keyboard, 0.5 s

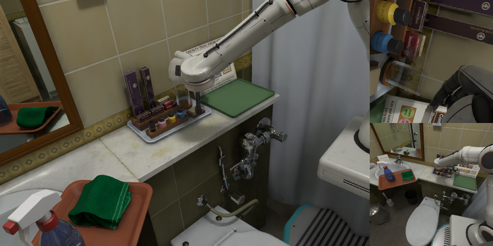R -5 453 1000, 46 40 79, -87 1 49, 37, tips 21 27 177, 21 106 178, 9 64 90, -14 60 80, -31 59 72. Base. Camera 577, -6 55 83, 99 12 0

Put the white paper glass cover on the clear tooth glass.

> a60 f13 s14 q7 x16
